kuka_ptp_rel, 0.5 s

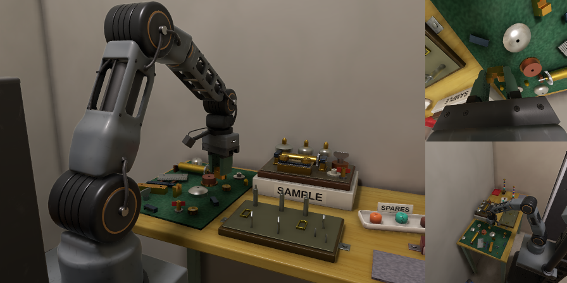R joints 3 19 107 0 55 15, 491 -21 947, 1 -1 -100, 30 95 0, 29. Torso joints 450. Base. Camera -324 -426 1261, 86 45 -25, 46 -89 -1

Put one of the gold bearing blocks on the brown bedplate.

PTP_REL {A1 7.98, A2 -9.85, A3 12.41, A4 -5.70, A5 -5.76, A6 27.64}
GRIP(23.5)
